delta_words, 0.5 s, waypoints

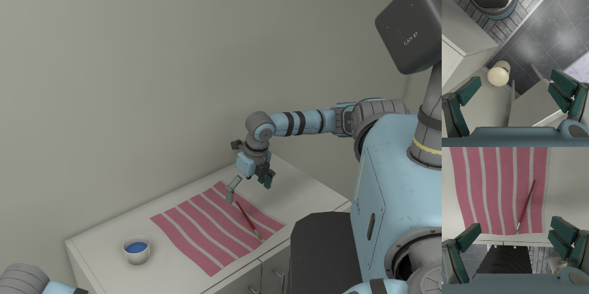R 60 735 927, -12 99 10, 78 4 62, 120. L -263 662 345, 0 100 0, -13 0 -99, 120. Camera 871, -1 53 85, 100 2 0

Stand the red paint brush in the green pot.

R right 18 down 8 away 3 tipnear 7 cw 18 tipright 6 L right 0
